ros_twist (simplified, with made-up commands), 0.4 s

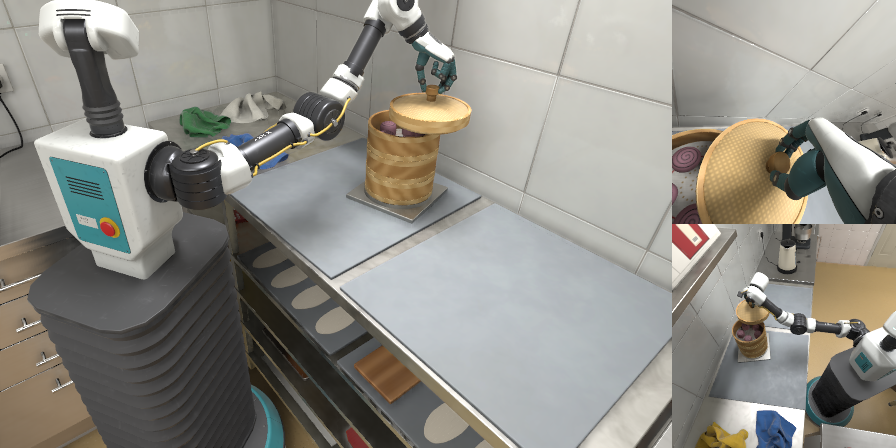R 523 -549 380, 0 -1 -100, 31 -95 1, 24, tips 16 26 124, 24 65 125, 7 65 125, -10 43 56, -22 41 51. Base. Camera -628 -711 759, 77 28 -58, 35 -94 1

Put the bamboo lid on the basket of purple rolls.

twist: {linear: {x: 0.119, y: 0.137, z: -0.020}, angular: {x: -0.01, y: 0.01, z: 0.19}}
gripper: {position: 0.009}
thumb: {thumb_x: 0.000, thumb_y: 0.000, thumb_z: 0.000}
index: {index_x: 0.000, index_y: 0.000, index_z: 0.000}
middle: {middle_x: 0.000, middle_y: 0.000, middle_z: 0.000}
ring: {ring_x: 0.000, ring_y: 0.000, ring_z: 0.000}
little: {little_x: 0.000, little_y: 0.000, little_z: 0.000}
cmd_vel: {linear: {x: 0.000, y: 0.000}, angular: {z: 0.000}}
